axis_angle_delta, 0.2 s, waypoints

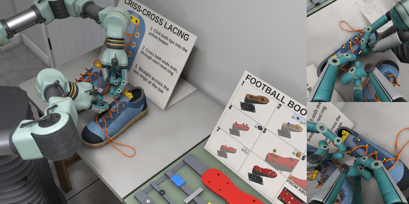R 495 41 103, 63 30 -71, -52 -52 -68, 6, tips 0 24 113, 4 0 145, -5 0 145. L 523 73 130, -17 -48 -86, -86 -35 36, 21, tips 0 -28 101, 12 -7 146, -12 -7 146. Base. Camera 533 -887 1000, 10 71 -70, 99 -14 0

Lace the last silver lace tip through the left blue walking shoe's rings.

right position: 0.0 0.1 0.0; rotation: -0.21 0.21 0.96 0.1; gripper: 1.5; thumb: 0.0 0.0 0.0; index: -1.6 -0.3 -1.0; middle: 1.6 -0.3 -1.0
left position: -0.1 0.0 0.0; gripper: 2.1; thumb: 0.0 0.0 -0.1; index: 0.1 0.0 0.0; middle: 0.0 0.0 0.0
base: 0.0 0.0 0.0
